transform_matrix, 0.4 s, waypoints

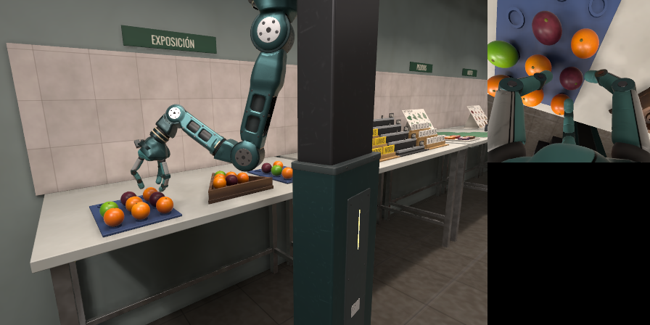R 420 232 93, 17 4 -98, -29 -95 -9, 59, tips 0 -38 152, 33 19 152, -33 19 152. Base. Camera -437 603 323, 72 -66 -19, -68 -73 -4
matrix: 0.940 -0.294 0.174 0.420 -0.306 -0.951 0.044 0.232 0.153 -0.094 -0.984 0.093; gripper: 0.059; thumb: 0.000 -0.038 0.152; index: 0.033 0.019 0.152; middle: -0.033 0.019 0.152
base: 0.000 0.000 0.000

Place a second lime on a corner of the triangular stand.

matrix: 0.979 -0.180 0.094 0.436 -0.189 -0.977 0.094 0.372 0.075 -0.110 -0.991 0.087; thumb: 0.000 -0.038 0.153
